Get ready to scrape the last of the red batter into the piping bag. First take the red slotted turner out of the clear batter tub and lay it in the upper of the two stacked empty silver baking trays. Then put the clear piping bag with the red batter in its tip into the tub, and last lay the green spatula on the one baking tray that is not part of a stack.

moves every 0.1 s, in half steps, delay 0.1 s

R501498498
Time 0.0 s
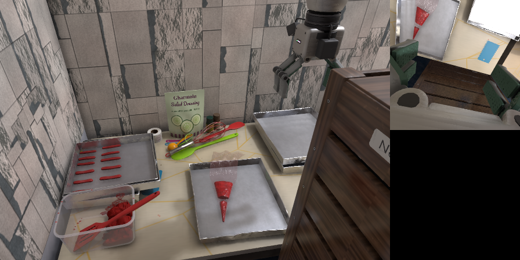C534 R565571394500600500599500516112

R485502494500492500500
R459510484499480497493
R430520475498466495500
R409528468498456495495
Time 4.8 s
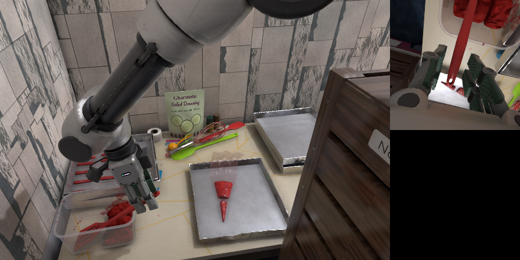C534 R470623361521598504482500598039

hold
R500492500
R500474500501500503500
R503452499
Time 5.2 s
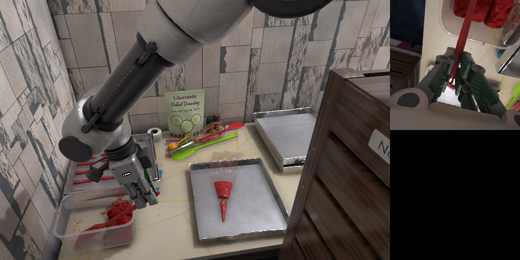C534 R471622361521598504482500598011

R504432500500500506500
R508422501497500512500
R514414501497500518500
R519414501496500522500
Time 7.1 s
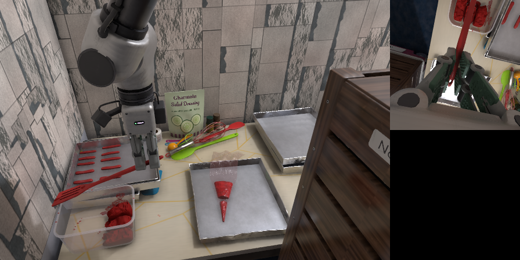C534 R475594362500600500482500598010

R585508547500516506500
R601512555502520505500
R610512559502522505500
R610512559503522503500
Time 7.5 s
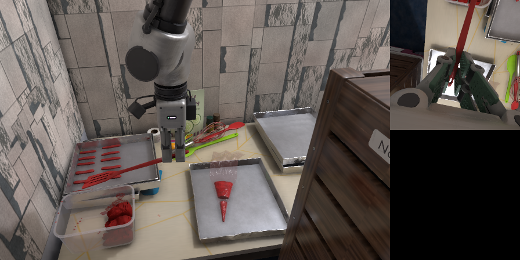C534 R488596370497600500492500600010

R610512559503522503500
R610514559503522503500
R610514559504522506500
R610514559504522506500
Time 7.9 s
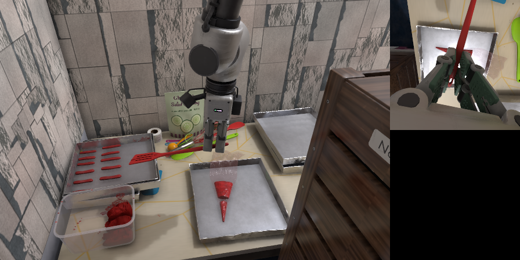C534 R515600385493600503511498599010

R609512561503522503500
R611512561503522503500
R611514561505522504500
R611514561505522504500
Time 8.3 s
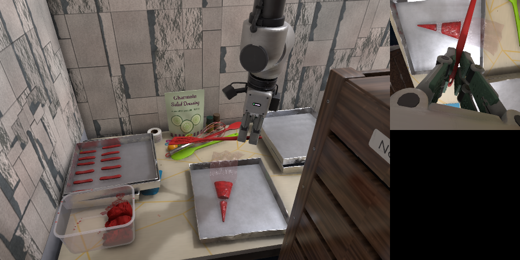C534 R538604398490599506527497596010

R611514561506522502500
R611514561507522503500
R609514561507522503500
R609514561508522501500
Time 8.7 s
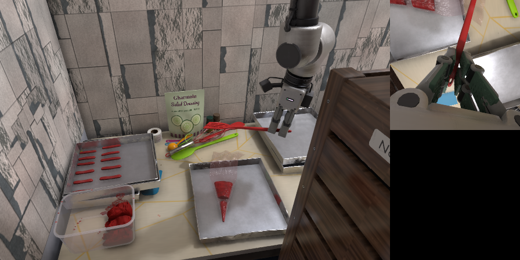C534 R559607410488599510541495591010

R609514561506522500500
R609516561506522500500
R609516561508524501500
R606518559508522501500
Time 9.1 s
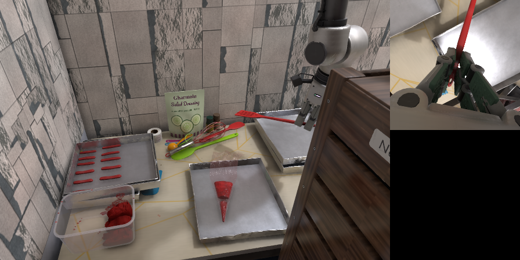C534 R583611424489598516555493583010

R597530554506520502500
R584544548505518504500
R560562534502512507500
R535576520500506511500
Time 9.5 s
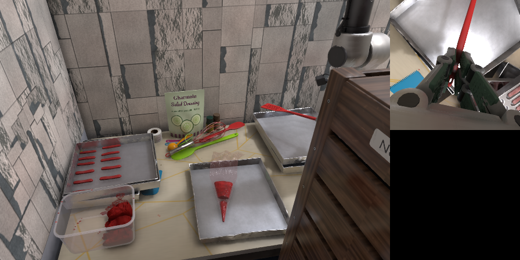C534 R607618437489597522569491572010

R514582508499502513500
R502578501499500513500
R497560501499498508500
R497540501500498504530
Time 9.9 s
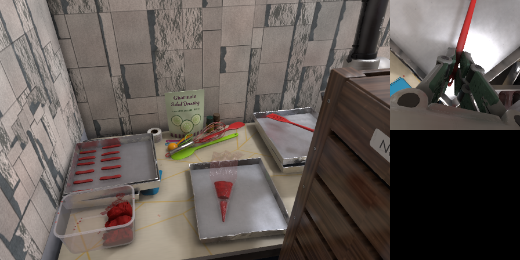C534 R612633440483596521571497570010

R498520499
hold
hold
R500496500
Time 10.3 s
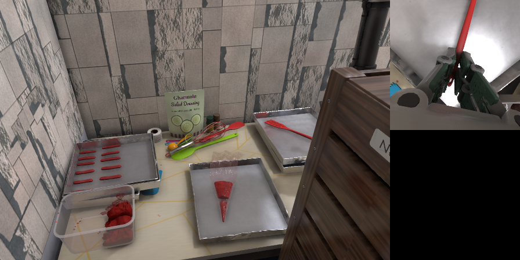C534 R611641440480596521571500570010

hold
hold
hold
hold
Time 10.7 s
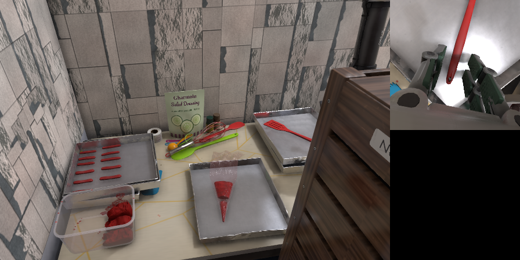C534 R611641440480596521571500571040

hold
R500498500
hold
R498498499
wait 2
R500468500
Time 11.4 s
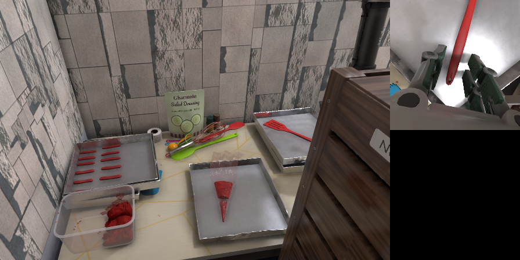C534 R611642440480596521571500571040

R500436500501500498512
R498410499503502488500
R488400493503508482521
R450418480499516487500
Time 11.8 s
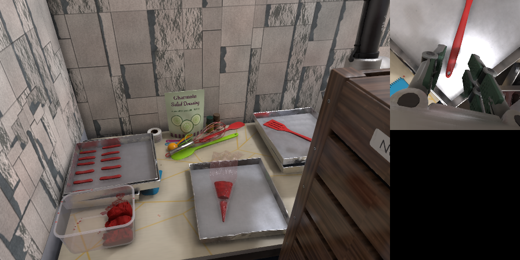C534 R611630440483596522571496570040

R414452466491524494527
R395480456487528501500
R388496456485528505506
R388502456487530506500
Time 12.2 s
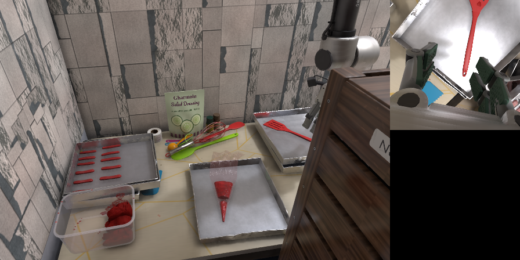C534 R596619434491598520581495558067

R389504454487530506505
R387502453486530503500
R388502456486530503506
R388502458488530502500
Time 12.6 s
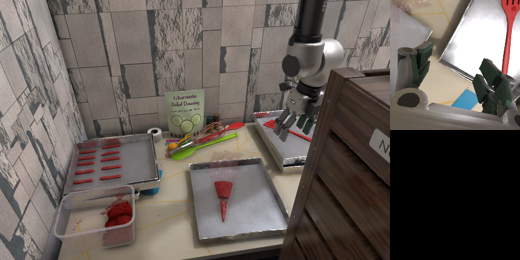C534 R572620424492599512592502539079

R388504456489530500506
R390504457490530498500
R392502457491530496506
R390502457493530495500
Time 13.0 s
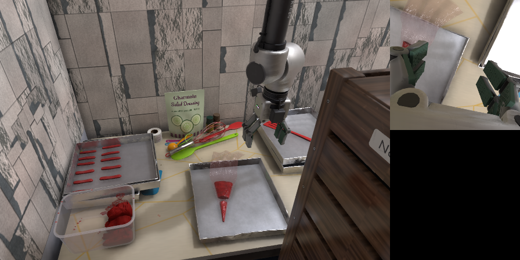C534 R548621415494600505599505516091

R395502456493528495500
R413500463495524496500
R436500472497518497500
R465500486498510499500
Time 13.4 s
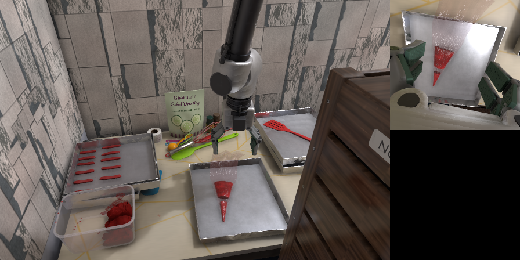C534 R527622406500600501600500495097

R487498495497502501503
R501496498
hold
hold
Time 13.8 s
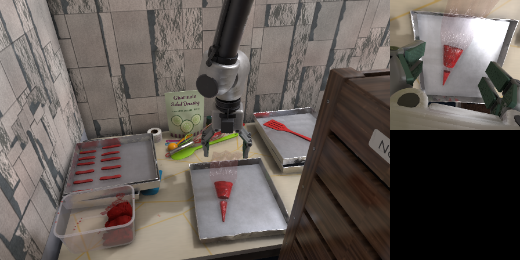C534 R522622404501600500600499491097

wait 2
R501496498
hold
R503496499
hold
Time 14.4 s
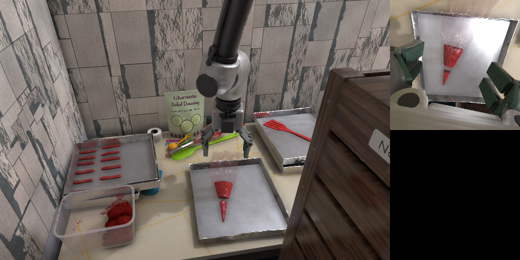C534 R522622404500600500600500491100

hold
hold
R502522507
R500548515502502501500
R503570520
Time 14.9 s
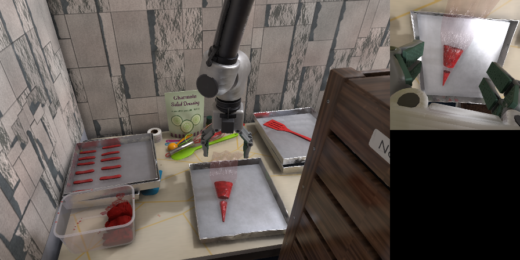C534 R522622404500600500600500491100

R502578522
R502578518
R503568510
R502554505
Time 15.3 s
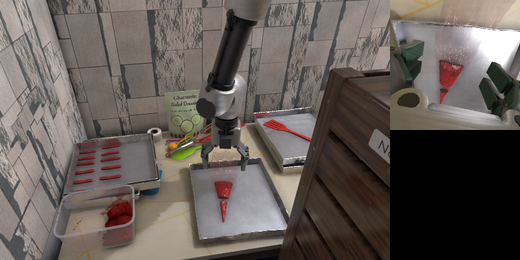C534 R522641409501600500600499490100

R502542501
R501522498
hold
R500496500
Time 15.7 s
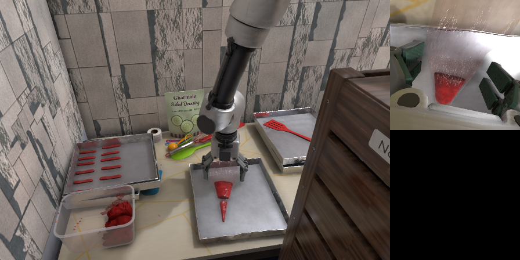C534 R522651410500600500600500490100

R500496500500502500460
R500498500500502500460
R503498499500500500460
R503496499
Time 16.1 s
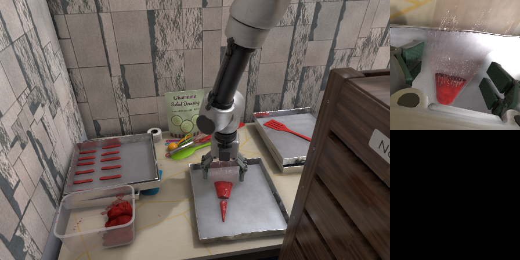C534 R522651410500600500599500489100

R501496498500500500460
R501496498500500500490
R503496499500500500490
R502498501499500502490
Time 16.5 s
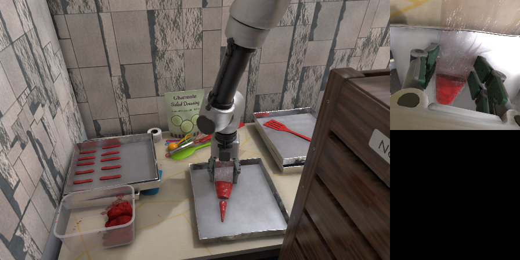C534 R522651410500600500599500490055

R500498500499500502490
R501496498500500500490
R501498498500500500490
R500498500500500500490
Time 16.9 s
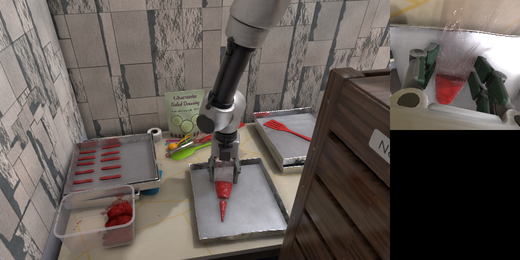C534 R522651410500600500599500490057

R502498501500500500490
R501498498500500500490
R501498498502500501490
R501498498502500501490
